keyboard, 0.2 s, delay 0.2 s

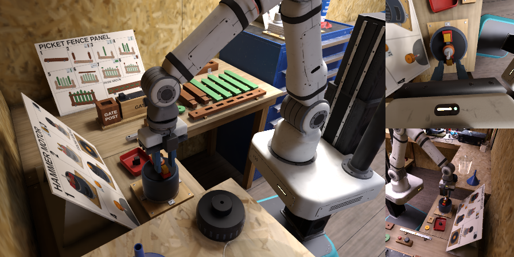R -63 476 499, 0 100 0, 83 0 56, 30. Camera 614, 1 58 81, 100 -2 0

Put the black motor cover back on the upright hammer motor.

> d25 r20 s23 k2 q18 j6 z30
